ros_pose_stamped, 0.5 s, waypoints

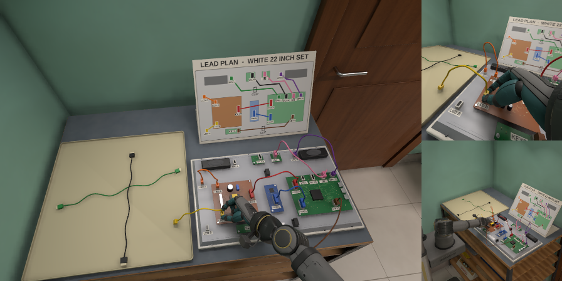R 401 -35 903, 12 62 -78, 99 -5 11, 1, tips 14 30 105, 14 49 106, 5 38 53. Base. Camera 159 35 1601, 58 -7 -81, -13 -99 0
pose: {position: {x: 0.4010, y: -0.0354, z: 0.9027}, orientation: {x: -0.669, y: -0.665, z: -0.274, w: 0.188}}
gripper: {position: 0.0007}
thumb: {thumb_x: 0.0140, thumb_y: 0.0304, thumb_z: 0.1050}
index: {index_x: 0.0137, index_y: 0.0493, index_z: 0.1059}
middle: {middle_x: 0.0054, middle_y: 0.0381, middle_z: 0.0532}
base: {forward: 0.0000, left: 0.0000, turn_left: 0.000}

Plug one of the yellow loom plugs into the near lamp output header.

pose: {position: {x: 0.3998, y: -0.0321, z: 0.8947}, orientation: {x: -0.664, y: -0.684, z: -0.258, w: 0.159}}
gripper: {position: 0.0008}
thumb: {thumb_x: 0.0147, thumb_y: 0.0615, thumb_z: 0.0890}
index: {index_x: 0.0197, index_y: 0.0183, index_z: 0.0890}
middle: {middle_x: 0.0054, middle_y: 0.0381, middle_z: 0.0522}
base: {forward: 0.0000, left: -0.0002, turn_left: 0.000}
